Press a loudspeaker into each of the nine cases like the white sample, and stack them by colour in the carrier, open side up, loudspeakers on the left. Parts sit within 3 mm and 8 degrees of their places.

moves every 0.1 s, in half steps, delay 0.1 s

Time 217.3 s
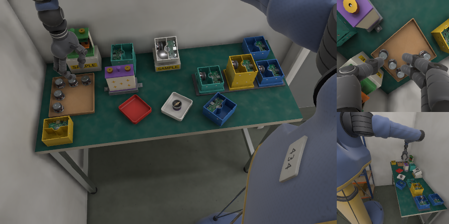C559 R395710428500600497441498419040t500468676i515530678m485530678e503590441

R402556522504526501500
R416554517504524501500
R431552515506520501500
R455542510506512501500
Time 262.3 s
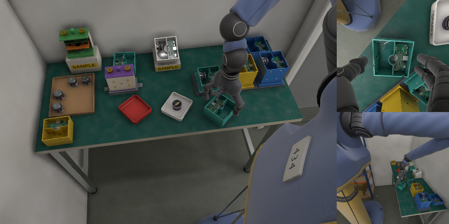C559 R548724398500600500425500566112t500431677i515566678m485566678e614572457

hold
hold
R500498498
hold
hold
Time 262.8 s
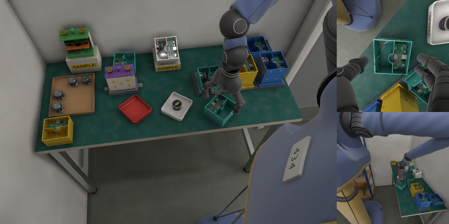C559 R547722398500600500425500566112t500432677i515566678m485566678e615572456

R501498496
hold
hold
R500498498
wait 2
R488488499500496500500t500509500i500492500m500492500
R472478504500492500500t500512500i500489500m500489500
R451464509500486500500t500511500i500489500m500489500
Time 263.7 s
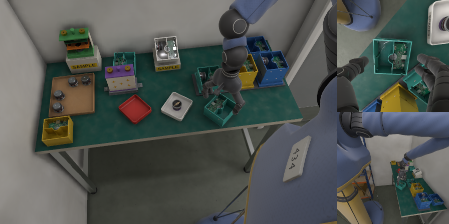C559 R547721398500600500424500565109t500434677i515565678m485565678e615572457

R429450514500480500500t500506500i500488500m500488500
R407438519500476500500t500504500i500488500m500488500
R394434524500472498500t500504500i500488500m500488500
R387436525502468499500t500506500i500488500m500488500
